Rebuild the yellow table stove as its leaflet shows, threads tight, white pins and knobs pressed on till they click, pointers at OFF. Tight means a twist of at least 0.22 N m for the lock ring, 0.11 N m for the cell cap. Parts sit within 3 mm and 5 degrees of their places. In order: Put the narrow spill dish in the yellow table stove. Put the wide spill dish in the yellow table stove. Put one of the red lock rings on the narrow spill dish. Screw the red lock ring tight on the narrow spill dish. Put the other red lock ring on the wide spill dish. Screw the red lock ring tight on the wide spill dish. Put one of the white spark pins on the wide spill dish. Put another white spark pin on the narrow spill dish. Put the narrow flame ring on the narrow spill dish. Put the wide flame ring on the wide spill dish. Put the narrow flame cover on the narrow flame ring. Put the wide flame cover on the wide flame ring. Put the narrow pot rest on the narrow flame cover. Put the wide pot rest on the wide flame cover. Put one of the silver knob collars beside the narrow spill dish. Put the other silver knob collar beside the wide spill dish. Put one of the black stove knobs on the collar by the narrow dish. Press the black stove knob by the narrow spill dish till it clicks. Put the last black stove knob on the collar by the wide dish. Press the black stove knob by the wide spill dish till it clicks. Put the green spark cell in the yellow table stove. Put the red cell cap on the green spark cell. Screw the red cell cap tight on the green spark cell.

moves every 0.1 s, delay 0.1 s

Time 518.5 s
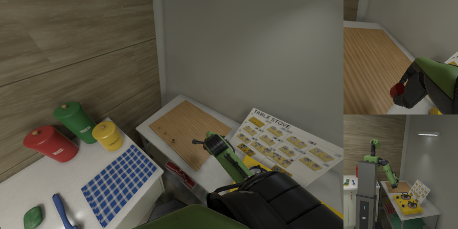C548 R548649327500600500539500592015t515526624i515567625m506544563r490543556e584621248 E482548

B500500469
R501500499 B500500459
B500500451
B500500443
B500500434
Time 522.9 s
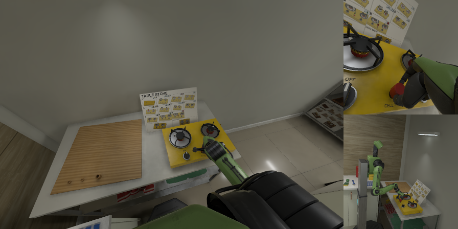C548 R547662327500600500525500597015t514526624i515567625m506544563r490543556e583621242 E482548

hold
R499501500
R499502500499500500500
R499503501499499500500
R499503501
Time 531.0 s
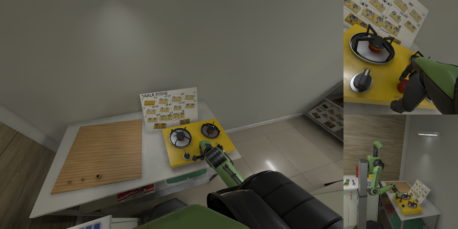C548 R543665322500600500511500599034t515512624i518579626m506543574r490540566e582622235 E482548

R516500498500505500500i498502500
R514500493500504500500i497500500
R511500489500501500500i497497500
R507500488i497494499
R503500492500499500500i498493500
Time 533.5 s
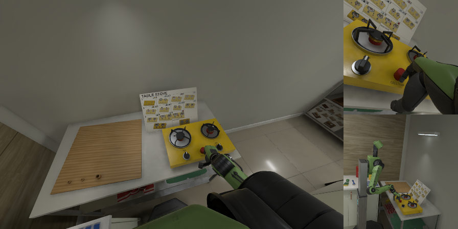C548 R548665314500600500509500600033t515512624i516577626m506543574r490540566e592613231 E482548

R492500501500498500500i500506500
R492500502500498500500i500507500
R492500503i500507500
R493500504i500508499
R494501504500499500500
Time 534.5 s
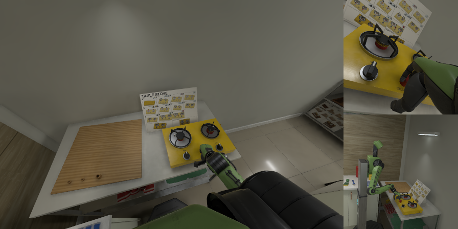C548 R543665316500600500506500600033t515512624i516579625m506543574r490540566e584619231 E482548

R499500508i498509500
R500501508500502500500
R502500508i498506500
R502500507500502500500
R503500507500502500500
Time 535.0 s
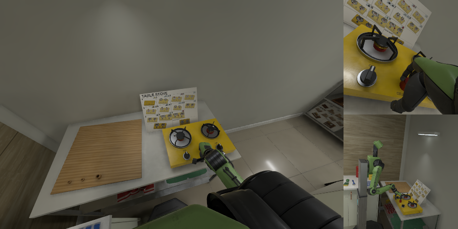C548 R542665319500600500507500600036t515512624i515584625m506543574r490540566e582621233 E482548

R504500507500503500500i498502500
R504500506500503500500i499499500
R504500505500503500500i499497500
R504500504i500496500
R505500504500502500500i500496500
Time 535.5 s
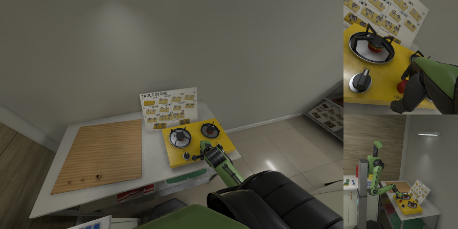C548 R543665322500600500512500599038t515512624i514586625m506543574r490540566e581622235 E482548

R505500503500503500500i500496500
R505500502i500496500
Ri500496500
Ri500496500
Ri500496500
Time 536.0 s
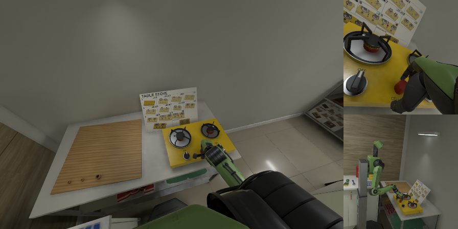C548 R545665323500600500515500599036t515512624i515584625m506543574r490540566e583621237 E482548

Ri500498500
R501500501500497498500t500504500i500499500
R502501503500492494500i501500500
R502501505500487491500t500504500i500501500
R502501506501486490500t500505500i500493500
R502502506501485490500t501518497i501479497m500500497r500501498
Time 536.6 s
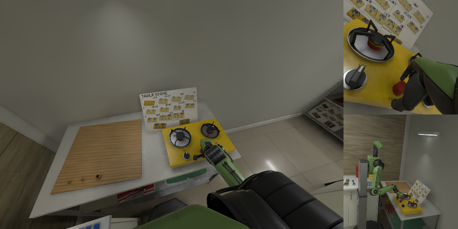C548 R546666325507600501504499600032t515516624i515583625m506543574r490540566e582622238 E482548

R502502506501485490500t500501500i500497500m500500501r500500501
R501501504501488493500t500505499i501494499m500500501r500500501
Rt499491501i499506501
R500500500i500502500
R500500500500500500500
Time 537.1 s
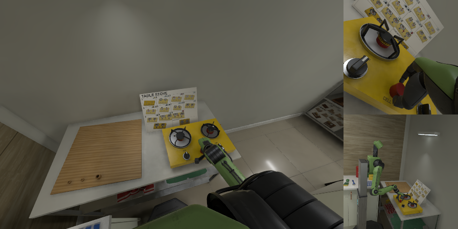C548 R547666327520598505483498599020t515523623i516573625m506543574r490540566e582622238 E482548

Rt500500501i500499500
Rt500510500i500491500
Rt500512500i500489500
Rt500512500i500489500
Rt500502499i500498499
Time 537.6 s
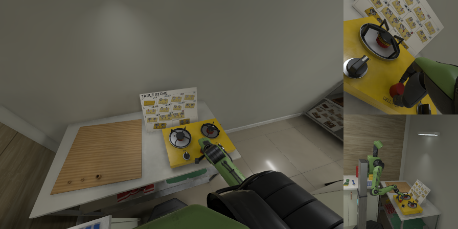C548 R547667327520598505483498599016t515525625i515569626m506543574r490540566e582622238 E482548

Rt501511497i501490497m500500497r500500498
Rt502519493i503481493r500500497
Rt502523493i503478493m500500497
Rt502524493i503478493m500500497r500500497
R500499500500503502500t502523493m500500497r500500497
R501500500499507504500m500500497
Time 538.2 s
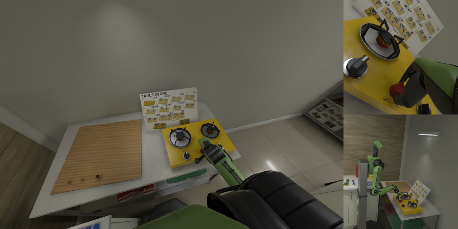C548 R547667327520598505483498599014t515527624i515568625m507543571r490540563e582622238 E482548

R501500500499510506500i504478493m500500497r500500497
R501499500499511506500
R502499500500511506500m500500497r500501497
R502500500500511506500
R502500500500511507500t506523493m500500497r500501498
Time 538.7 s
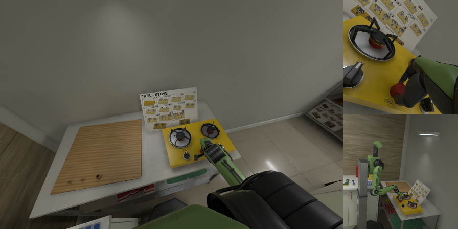C548 R547667327512599502499498600014t513527624i516568625m507544567r490540559e582622239 E482548

R502500500501511507500
R502500499501511507500m500501498r500501498
R502500499501511507500
R503500499501511508500
R503500499502511508500
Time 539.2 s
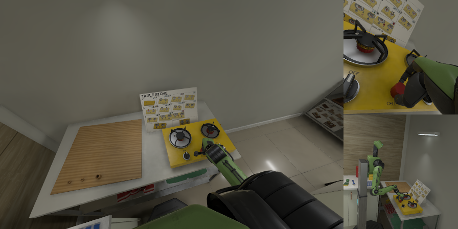C548 R547667327501600502517498599014t512527624i517568625m507544563r490542556e584621239 E482548

R502500499502511509500t508523493r500501500
R503500498503511510500
R504500498504511512500
R504501498506510514500t510523493
R504501498507507515500
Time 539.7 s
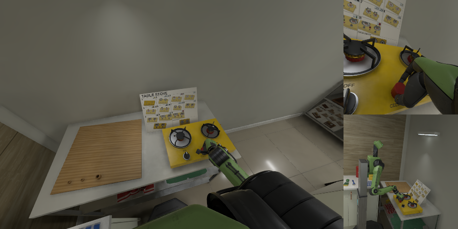C548 R548667327483598509537498593014t512527624i517568625m507545563r490543556e588618237 E482548

R504501498507504515500
R503501498505502512500
hold
Rt510522493
R501500500
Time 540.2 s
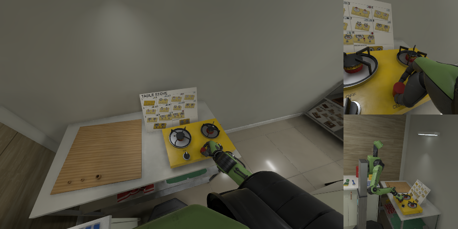C548 R548667326464591519543498590014t513528624i517569625m507545563r490543556e597610234 E482548

Rt510521493i501478493
Rt505510497i500489497
Rt499500500i500501500
Rt500498500i501502500
Rt500497500i501503500
Rt500497500i500503500
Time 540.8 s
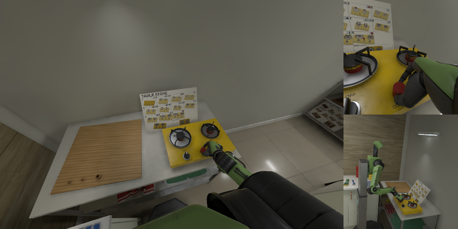C548 R548667327464591519543498590017t513526624i517571626m507545563r490543556e597610235 E482548

Rt500497500
Rt500496500m500499502r500499502
Rt502497500i499500500m500499506r500499505
Ri499500500r500499505
Ri498500500m500500506r500499505
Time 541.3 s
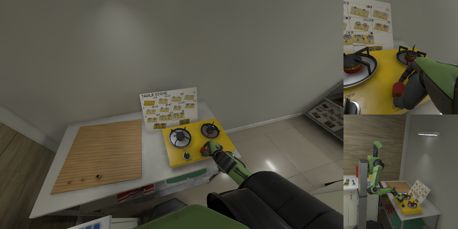C548 R548667327464591519543499590022t514521624i517573626m507543567r490542559e597610235 E482548

Rm500500506r500499505
Rr500499504
Rr500499503
hold
hold
R499500500499500498500r500500501
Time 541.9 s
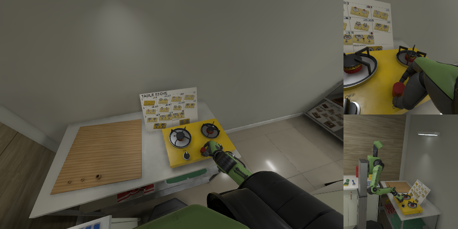C548 R548667327464591519543499590022t515521624i515574626m507543574r490540565e597610235 E482548

R499499500498500495500
R498499501496500492500
R498499501496499491500
R497499501496497491500
R498499501496496491500
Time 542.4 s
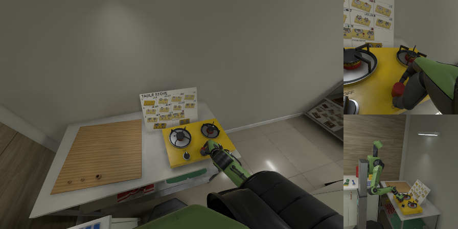C548 R548667327474596514542498591022t515521624i515574626m507543574r490540566e593614236 E482548

R498500501496495491500
R498500501496494491500
R498500500496492491500
R498499500497491491500
R498499500497489490500
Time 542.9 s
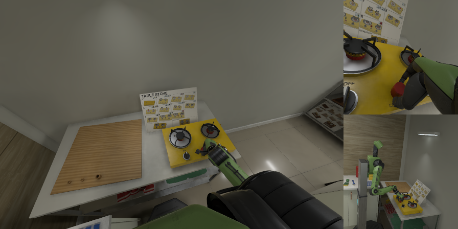C548 R548667327489599505532498595022t515521624i515574626m507543574r490540566e587619238 E482548

R498499501498488490500
R498500501498487491500
R498500500498487491500
R498500500499486490500
R497500500500485490500
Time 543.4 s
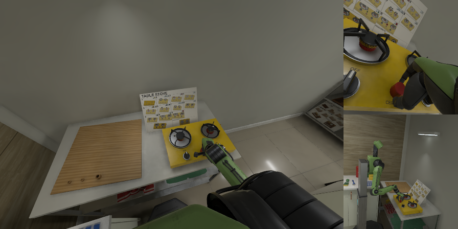C548 R547666327506600501510498600022t515521624i515574626m507543574r490540566e583621239 E482548

R497500500500484491500
R498500499501484491500
R499500499501487493500
hold
hold
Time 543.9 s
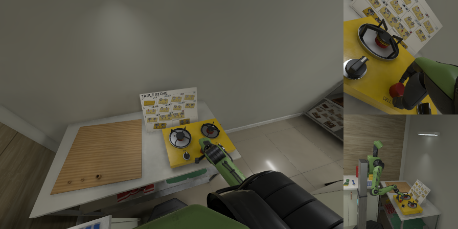C548 R547666327520598505484498599022t515521624i515574626m507543574r490540566e582622238 E482548

Ri500499500
Rt500508501i500490500
Rt500502500i500497499
Rt501510498i501489497m500500499r500500498
Rt500503499i500495499m500500501r500500499
Rt501512498i501486498m500500499r500500498
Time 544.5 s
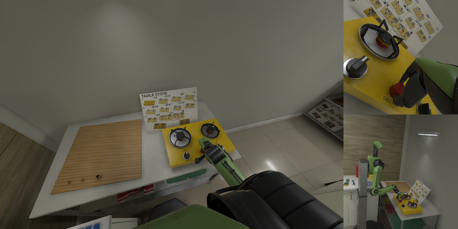C548 R547667327520598505484498599016t515525624i515569625m507543573r490540565e582622238 E482548

Rt502520495i503478494m500500497r500500497
Rt502524493i504474492
Ri504475491m500500497r500500497
R500500500499502501500t503524492i504474491m500500497r500500497
R500501499499506503500i504475491m500500497
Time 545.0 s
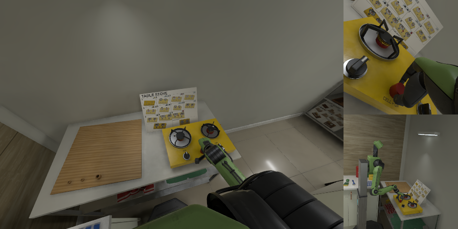C548 R547666327520598505484498599014t514526624i515568625m507543570r490540562e582622238 E482548

R500501499499509505500m500500497r500500497
R501500500499510505500
R502500500499510505500m500500497r500501497
R502500500499510505500
R502500499500510506500t508524492m500500497
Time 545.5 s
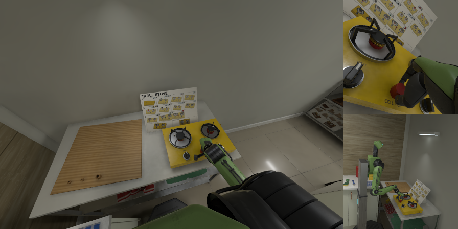C548 R547667327512599502499498600014t511526624i515567625m507543566r490541557e582622239 E482548

R503500499500511506500m500501498r500501499
R503500499500511506500
R503501498500511506500t511524493m500501499r500502499
R503501498501511507500
R503500498501511507500
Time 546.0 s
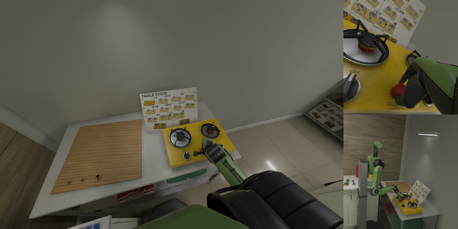C548 R547667327502600501515499599015t510526624i515567625m507544563r490542556e583622239 E482548

R503500498501508505500
R501501498t512524493
R501501498500502501500
hold
hold
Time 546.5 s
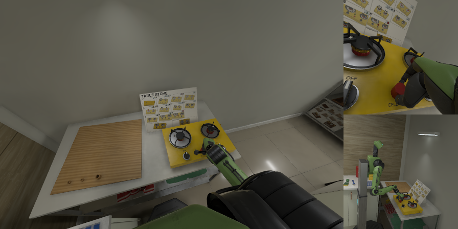C548 R547667327495600503525498597014t510527624i515567625m507545563r490543556e584621239 E482548

R500500499500500500500t513524492i504476492
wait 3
R499500500
Rt512520494i502478493
R500500499t505509498i500491498
Rt500499500i500501500
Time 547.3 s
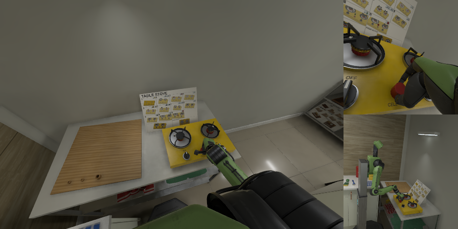C548 R547667327495600503525498597014t511527624i516568626m507545563r490543556e584620239 E482548

R500500499499501500500t500498500i500502500
Rt500497500i500503500
Rt500496500i500503500
R501500500t502495500i500503499m500499504r500498504
Ri499502500m500498507r500497506
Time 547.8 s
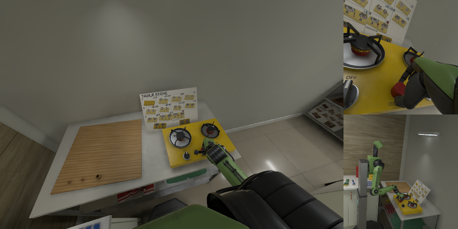C548 R547667327495600503526499597020t511523624i516572626m507545563r490543556e584620239 E482548

R500500500t503498501i499500500m499499509r500498507
Rr500499506
Rm499501504r500500504
Rt501500500m500500502r500499503
Rm500500502
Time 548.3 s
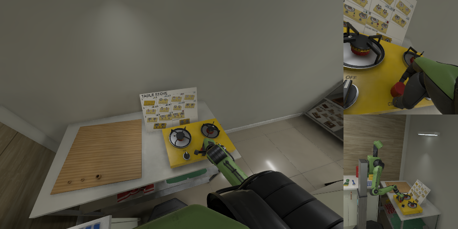C548 R547667327495600503526499597023t514520625i515573626m506543573r490540565e584620239 E482548

Rr500500501
hold
Rt501498500i500502500
R500494500500501499500
R500487500499502498500t500498500
R499480501499503497500
R499476501498503497500t500499500
R499473501499504497500
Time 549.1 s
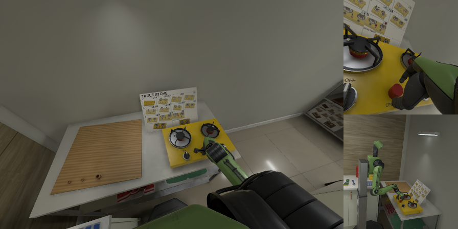C548 R547662327497600502528499596026t515518624i515575626m506543574r490540566e584621241 E482548

R499473500499506498500
R499481500499505499500
R500492500
hold
hold
